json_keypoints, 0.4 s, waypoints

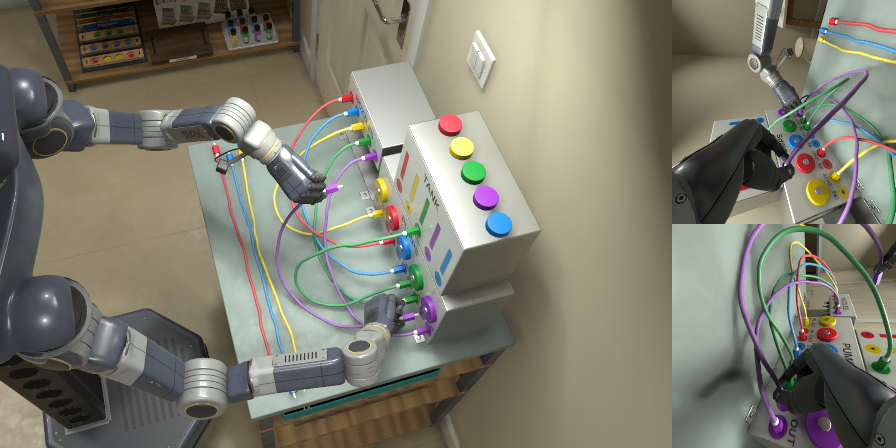R 688 -236 905, 71 -1 -70, 2 100 0, 0, tips 15 37 125, 16 57 126, 7 45 64, -10 42 57, -22 42 52. L 584 24 1072, 74 3 -67, -4 100 0, 0, tips 15 -38 124, 16 -57 125, 7 -45 63, -11 -43 56, -22 -41 51. Base. Camera 331 -653 2194, 20 46 -87, 95 -30 6
{"right": {"points": [603.0, -234.2, 989.1, 688.1, -245.5, 904.6, 688.4, -225.5, 904.7], "thumb": [15.3, 37.1, 124.9], "index": [15.9, 56.8, 126.0], "middle": [6.7, 44.8, 63.5], "ring": [-9.8, 42.3, 57.0], "little": [-22.0, 41.5, 51.9]}, "left": {"points": [495.2, 20.2, 1152.1, 583.8, 33.6, 1071.6, 584.6, 13.7, 1071.6], "thumb": [15.2, -37.7, 124.2], "index": [16.0, -56.6, 125.0], "middle": [6.6, -45.2, 62.7], "ring": [-10.5, -42.8, 56.2], "little": [-21.9, -41.4, 51.0]}, "base": [0.0, 0.0, 0.000]}

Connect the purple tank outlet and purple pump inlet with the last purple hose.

{"right": {"points": [618.3, -234.7, 988.9, 703.5, -246.0, 904.5, 703.8, -226.0, 904.5], "thumb": [16.2, 46.8, 122.0], "index": [16.9, 48.5, 123.6], "middle": [6.7, 44.8, 63.6], "ring": [-9.9, 42.2, 56.9], "little": [-21.7, 41.5, 52.1]}, "left": {"points": [495.3, 20.2, 1152.2, 583.8, 33.6, 1071.6, 584.6, 13.7, 1071.7], "thumb": [17.2, -52.5, 119.1], "index": [18.1, -43.6, 119.9], "middle": [6.6, -45.3, 63.2], "ring": [-10.2, -42.7, 56.2], "little": [-21.4, -41.3, 51.6]}, "base": [0.1, 0.0, 0.000]}
